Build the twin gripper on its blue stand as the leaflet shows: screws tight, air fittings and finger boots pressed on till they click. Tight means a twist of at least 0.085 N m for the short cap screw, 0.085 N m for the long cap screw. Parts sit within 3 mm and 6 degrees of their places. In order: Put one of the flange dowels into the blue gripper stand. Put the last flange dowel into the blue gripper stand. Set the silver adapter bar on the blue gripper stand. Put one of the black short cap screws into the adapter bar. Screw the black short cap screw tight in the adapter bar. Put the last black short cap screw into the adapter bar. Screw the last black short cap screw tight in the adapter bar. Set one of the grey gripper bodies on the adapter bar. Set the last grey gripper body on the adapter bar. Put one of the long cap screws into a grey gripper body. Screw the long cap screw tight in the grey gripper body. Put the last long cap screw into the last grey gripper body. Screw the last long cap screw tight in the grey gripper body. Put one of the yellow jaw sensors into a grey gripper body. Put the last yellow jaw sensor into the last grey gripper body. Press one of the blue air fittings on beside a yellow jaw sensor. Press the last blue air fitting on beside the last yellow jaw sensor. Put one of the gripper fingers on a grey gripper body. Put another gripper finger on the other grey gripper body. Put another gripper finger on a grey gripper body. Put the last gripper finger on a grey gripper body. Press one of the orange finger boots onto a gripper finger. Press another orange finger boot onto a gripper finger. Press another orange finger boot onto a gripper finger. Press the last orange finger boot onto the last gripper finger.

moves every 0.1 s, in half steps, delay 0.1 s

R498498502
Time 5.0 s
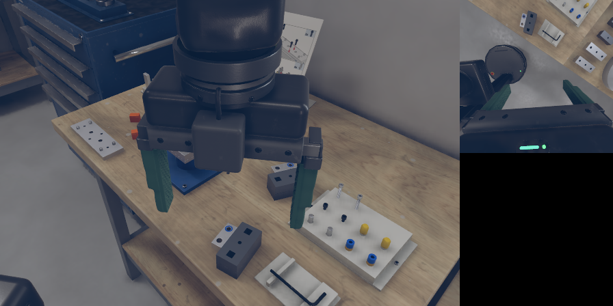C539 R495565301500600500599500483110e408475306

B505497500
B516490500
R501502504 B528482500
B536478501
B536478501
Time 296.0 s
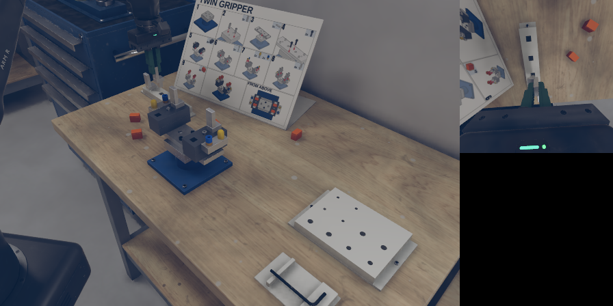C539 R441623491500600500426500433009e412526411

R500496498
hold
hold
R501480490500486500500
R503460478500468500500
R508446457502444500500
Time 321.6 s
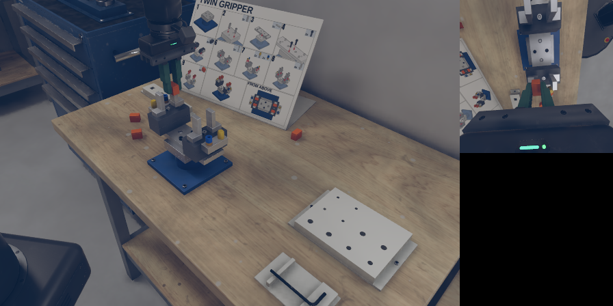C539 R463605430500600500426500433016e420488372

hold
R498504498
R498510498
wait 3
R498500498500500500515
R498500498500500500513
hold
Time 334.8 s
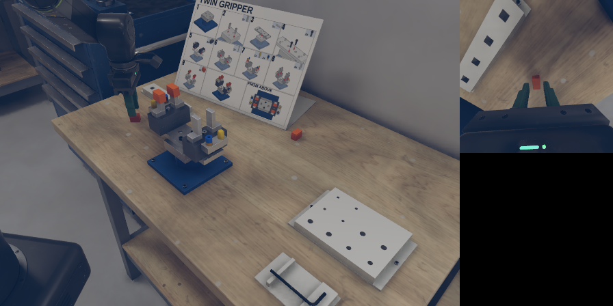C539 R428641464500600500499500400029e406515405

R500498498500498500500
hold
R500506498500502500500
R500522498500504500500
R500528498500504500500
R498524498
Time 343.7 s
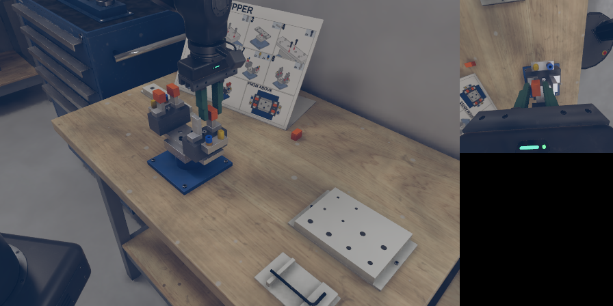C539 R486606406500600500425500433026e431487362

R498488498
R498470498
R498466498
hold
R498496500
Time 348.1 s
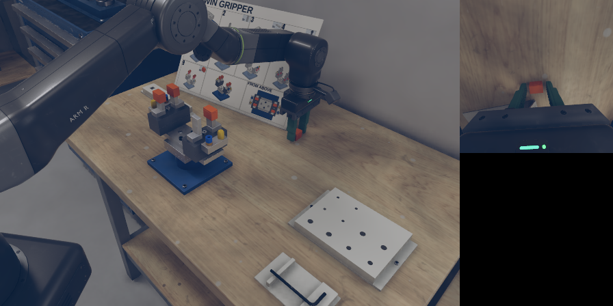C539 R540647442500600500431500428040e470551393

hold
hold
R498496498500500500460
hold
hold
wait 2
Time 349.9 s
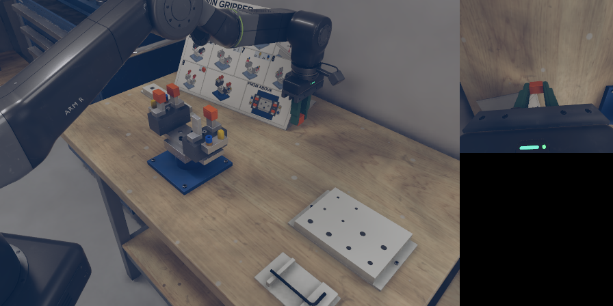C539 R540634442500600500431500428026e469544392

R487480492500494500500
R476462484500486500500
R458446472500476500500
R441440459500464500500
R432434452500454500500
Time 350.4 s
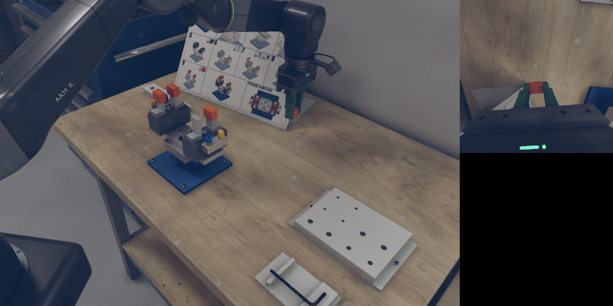C539 R534626438500600500442500419026e465533389

R428436449500450500500
R427440449498446500500
R425442447498442502500
R423444446498440502500
R423446446500440500500
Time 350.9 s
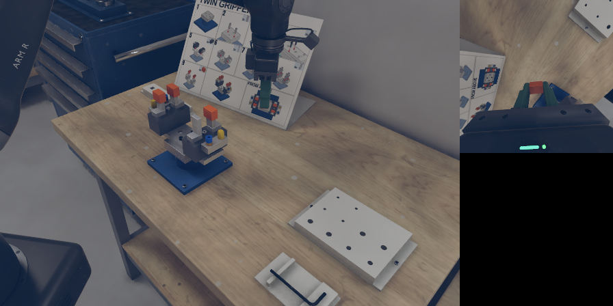C539 R514609424500600500490500401026e451506377

R421448446500440500500
R421452444498440502500
R419456444498444502500
R417464444500448502500
R419480444500456500500
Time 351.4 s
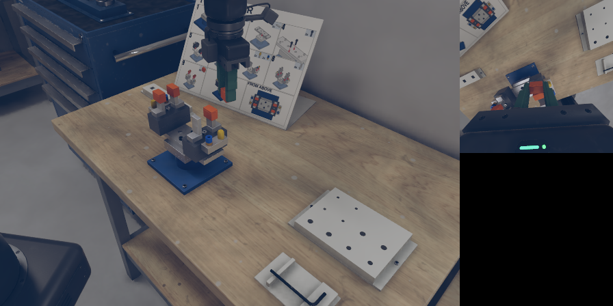C539 R492597409500600500545500411026e433488362

R427496449498464500500
R450516467498474500500
R476528484500484502500
R491520495500492502500
R496506497
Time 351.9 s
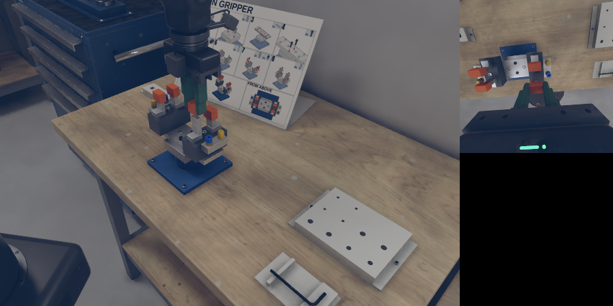C539 R479599399500600500567500426026e424481354

hold
hold
R500502500
R500508500
R500512500
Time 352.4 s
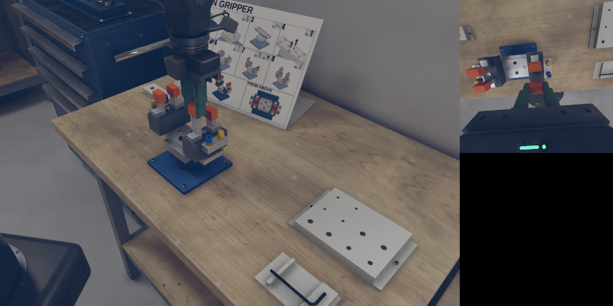C539 R479600400500600500567500426026e424481354

R498514498
hold
hold
R498498500
hold
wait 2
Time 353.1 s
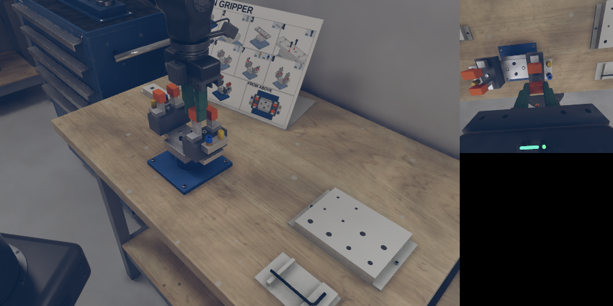C539 R479603400500600500567500426026e425482356

R498508498
R498518498
R498520500
R498518500
hold
hold
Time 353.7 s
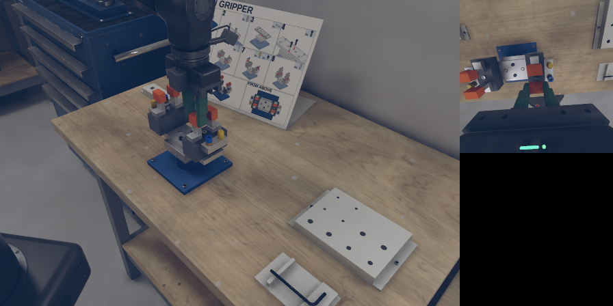C539 R479606399500600500567500426026e427483357

R498504498
R498498498
R498492500
R498488500
R498490498
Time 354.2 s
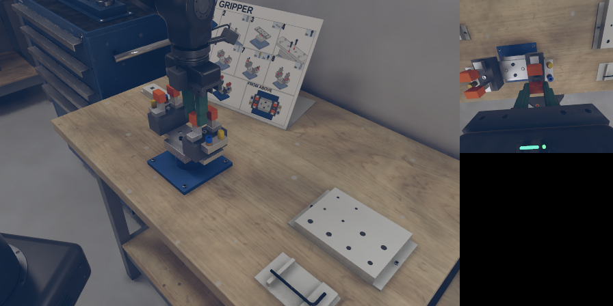C539 R479605400500600500567500426026e426483357

hold
hold
hold
R498504500
R498508500
R498506500
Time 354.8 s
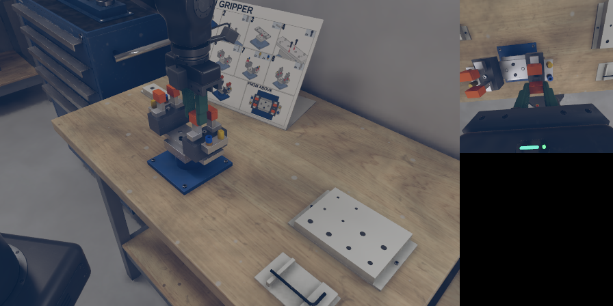C539 R479605400500600500567500426026e426483357

hold
R498500498
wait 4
R498500498
hold
hold
R498500498500500500515
R498500498500500500512
hold
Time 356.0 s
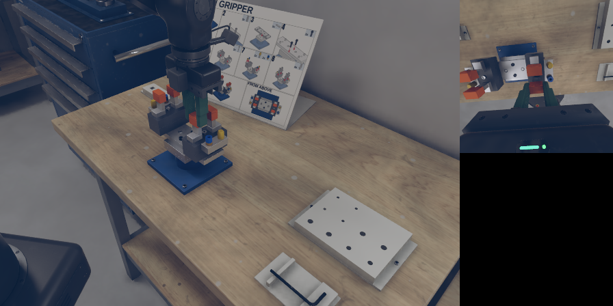C539 R479606399500600500567500426026e427483357

hold
R498488500
R498470500
R493452493
R484438486
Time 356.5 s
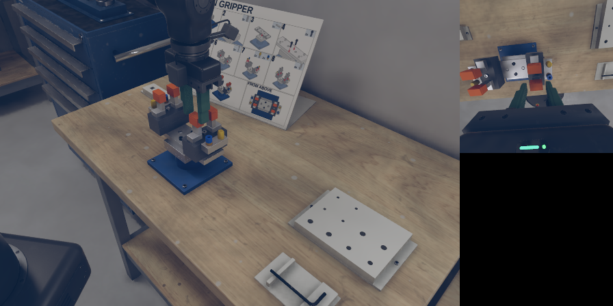C539 R479602399500600500567500426038e426482356

R475432476
R468430467
R463432464
R461436462
R466454467
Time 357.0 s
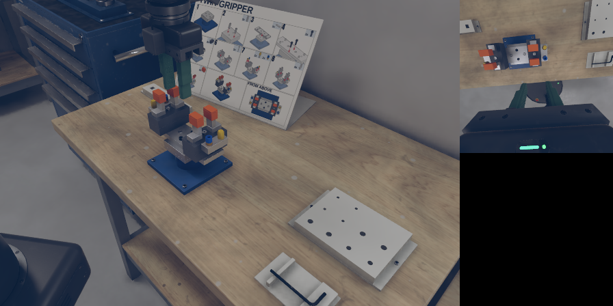C539 R471583392500600500567500426038e414475341

R475476476
R484492486
hold
hold
hold
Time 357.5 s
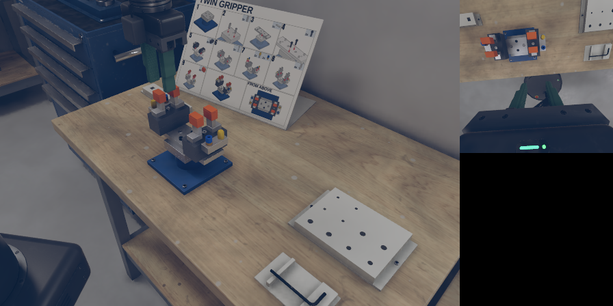C539 R466578387500600500567500426038e407473333

hold
hold
hold
hold
hold
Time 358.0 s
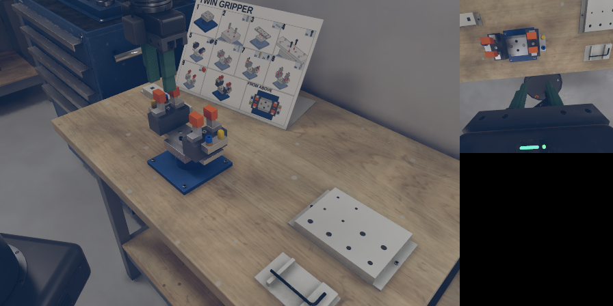C539 R466578387500600500567500426038e408473333

hold
hold
hold
hold
hold
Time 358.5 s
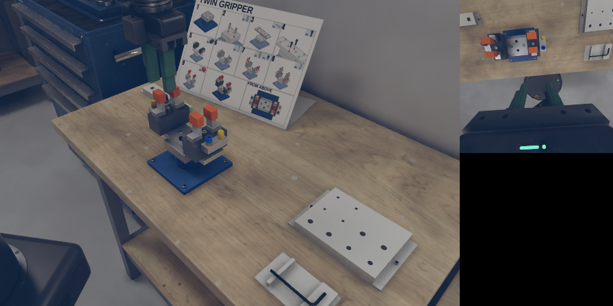C539 R466578387500600500567500426038e408473333

done
